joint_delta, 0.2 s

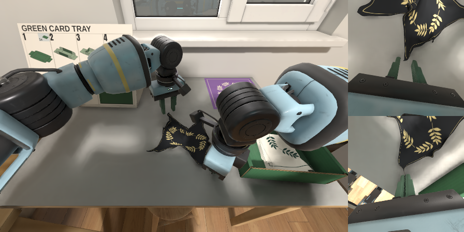R joints 133 35 -92 129 95 -88 39, 390 -109 803, 0 0 -100, 82 -57 1, 2. L joints 127 7 -85 65 88 -95 -97, 614 22 809, 0 0 -100, -43 90 0, 30. Torso joints 252. Base. Head 0 46. Camera 241 0 1153, 70 0 -72, 0 -100 0

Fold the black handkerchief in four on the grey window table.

R500500500500500500501498 L493497498490494506493494 B500500500
